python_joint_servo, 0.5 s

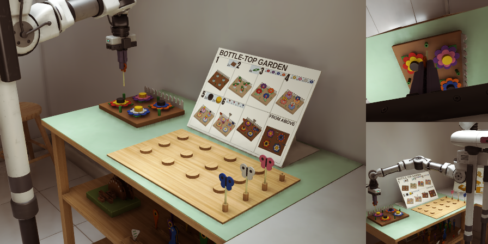R joints 4 100 -113 59 -70 76 152, 853 251 161, 1 -1 -100, 98 -21 1, 3. Torso joints 679. Base. Camera -361 -993 601, 73 57 -37, 61 -79 0
arm.servo_j([0.078, 1.748, -1.973, 1.031, -1.215, 1.328, 2.660])
arm.gripper.move(0.003)
torso.move(0.679)
base.move(0.000, 0.000, 0.000)

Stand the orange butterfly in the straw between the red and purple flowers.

arm.servo_j([0.034, 1.709, -1.987, 0.973, -1.230, 1.305, 2.663])
arm.gripper.move(0.000)
